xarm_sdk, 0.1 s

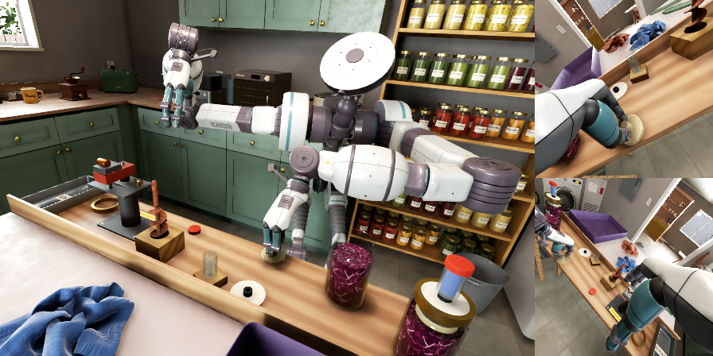R 371 -548 324, 0 0 -100, 100 0 0, 119, tips 21 -14 152, 30 130 154, 6 130 155. L 606 -220 35, 1 -1 -100, -94 35 -1, 4, tips 20 -40 153, 24 -73 155, 9 -55 83. Camera 1233 -229 532, -91 -4 -41, -7 100 7
right.set_servo_cartesian([370.8, -547.8, 323.9, -180.0, 0.0, 90.0])
right.set_gripper_position(850)
right.move_thumb(21.3, -13.5, 151.9)
right.move_index(30.0, 129.6, 153.6)
right.move_middle(5.7, 130.2, 154.5)
left.set_servo_cartesian([606.0, -219.6, 35.4, -179.2, -0.2, -110.6])
left.set_gripper_position(26)
left.move_thumb(20.1, -39.6, 152.7)
left.move_index(24.0, -72.7, 154.6)
left.move_middle(8.6, -54.6, 82.7)

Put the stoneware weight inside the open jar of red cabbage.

right.set_servo_cartesian([370.7, -547.7, 323.9, -180.0, 0.0, 90.1])
left.set_servo_cartesian([606.0, -219.6, 49.4, -179.3, -0.2, -110.6])
left.set_gripper_position(0)
left.move_thumb(24.0, -50.6, 149.7)
left.move_index(26.0, -62.6, 151.6)
left.move_middle(8.6, -54.6, 78.7)
